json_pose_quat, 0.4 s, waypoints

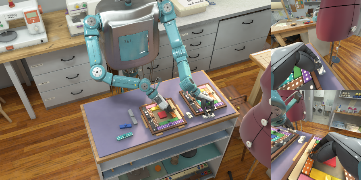R 542 76 43, 1 57 -82, 100 -1 1, 3, tips 17 33 125, 16 58 126, 6 45 63. L 652 274 37, 57 -7 -82, -12 -99 0, 1, tips 16 -36 124, 15 -61 125, 6 -44 70. Base. Camera 1480 -440 1293, -67 21 -71, 34 94 -3
{"right": {"position": [0.542, 0.076, 0.043], "rotation": [0.208, -0.677, -0.673, -0.213], "gripper": 0.003, "thumb": [0.017, 0.033, 0.125], "index": [0.016, 0.058, 0.126], "middle": [0.006, 0.045, 0.063]}, "left": {"position": [0.652, 0.274, 0.037], "rotation": [0.019, 0.951, -0.059, 0.303], "gripper": 0.001, "thumb": [0.016, -0.036, 0.124], "index": [0.015, -0.061, 0.125], "middle": [0.006, -0.044, 0.070]}, "base": [0.000, 0.000, 0.000]}

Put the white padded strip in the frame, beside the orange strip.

{"right": {"position": [0.542, 0.075, 0.041], "rotation": [0.209, -0.677, -0.674, -0.210], "gripper": 0.008, "thumb": [0.017, 0.031, 0.125], "index": [0.015, 0.061, 0.126]}, "left": {"position": [0.650, 0.269, 0.077], "rotation": [0.020, 0.951, -0.059, 0.303], "gripper": 0.000, "thumb": [0.016, -0.041, 0.122], "index": [0.016, -0.055, 0.123], "middle": [0.006, -0.044, 0.066]}}
